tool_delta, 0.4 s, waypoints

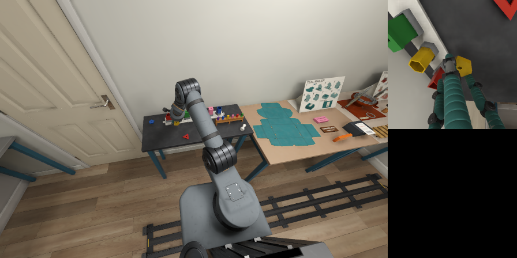R -147 781 693, -21 89 40, 43 45 -78, 50. Base. Head -9 52. Camera 882, 0 79 61, 100 0 0

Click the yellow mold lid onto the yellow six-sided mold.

R523451501500493490490 B500500500
